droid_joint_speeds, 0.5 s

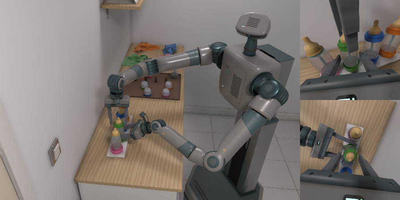R joints 78 17 -67 66 -109 103 154, 747 -130 138, 0 0 -100, 94 -35 0, 72. L joints 43 10 -58 90 13 -45 31, 751 -132 58, 72 -56 -42, -62 -79 -1, 76. Torso joints 742. Base. Camera 1009 1047 1111, -29 -77 -57, -94 35 1

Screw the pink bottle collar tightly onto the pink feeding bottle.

[0.28, 0.46, -0.29, 0.50, 0.48, -0.02, -0.42, 0.44, -0.07, 0.08, 0.01, 0.18, -0.03, -0.07, 0.02, 0.41, 0.000, 0.000, 0.000, 0.000]
